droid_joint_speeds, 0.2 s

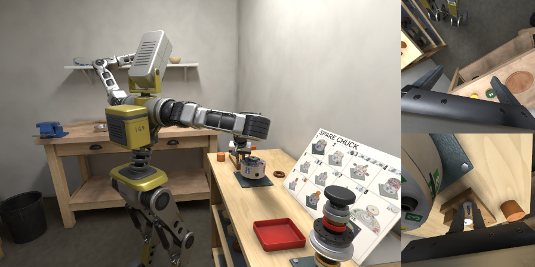R joints 61 85 -83 126 64 -51 25, 383 -312 47, 37 16 -91, -39 92 0, 18. L joints -3 132 30 101 137 -101 29, 331 316 410, 0 0 -100, 0 100 0, 110. Torso joints 431. Base. Camera -552 -799 509, 74 60 -28, 62 -78 -3

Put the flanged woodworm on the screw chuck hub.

[0.00, 0.00, 0.00, 0.00, 0.00, 0.00, 0.00, 1.00, 0.00, 0.00, 0.00, 0.00, 0.00, 0.00, 0.00, 0.00, 0.000, 0.000, 0.000, 0.00]
